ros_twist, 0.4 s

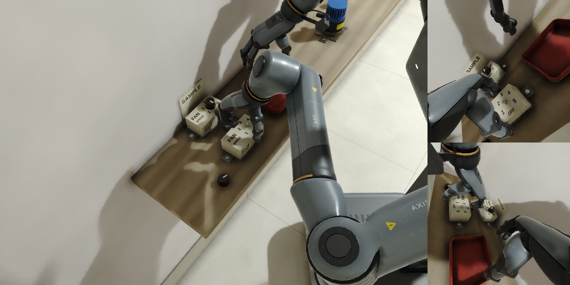R 423 -223 103, 0 -1 -100, 99 14 0, 74, tips 17 1 124, 28 92 125, 6 92 125, -13 40 67. L 493 -49 49, -1 28 -96, -78 60 18, 73, tips 17 -2 123, 28 -91 124, 6 -91 124, -13 -40 66. Base. Camera 477 476 737, 10 -58 -81, -99 -4 -9

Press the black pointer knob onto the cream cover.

right_twist: {linear: {x: 0.000, y: 0.000, z: 0.000}, angular: {x: 0.00, y: 0.00, z: 0.00}}
right_gripper: {position: 0.074}
right_thumb: {thumb_x: 0.000, thumb_y: 0.000, thumb_z: 0.000}
right_index: {index_x: 0.000, index_y: 0.000, index_z: 0.000}
right_middle: {middle_x: 0.000, middle_y: 0.000, middle_z: 0.000}
right_ring: {ring_x: 0.000, ring_y: 0.000, ring_z: 0.000}
left_twist: {linear: {x: 0.020, y: 0.053, z: 0.112}, angular: {x: -0.16, y: -0.02, z: 0.16}}
left_gripper: {position: 0.072}
left_thumb: {thumb_x: 0.000, thumb_y: 0.000, thumb_z: 0.000}
left_index: {index_x: 0.000, index_y: 0.000, index_z: 0.000}
left_middle: {middle_x: 0.000, middle_y: 0.000, middle_z: 0.000}
left_ring: {ring_x: 0.000, ring_y: 0.000, ring_z: 0.000}
cmd_vel: {linear: {x: 0.000, y: 0.000}, angular: {z: 0.000}}
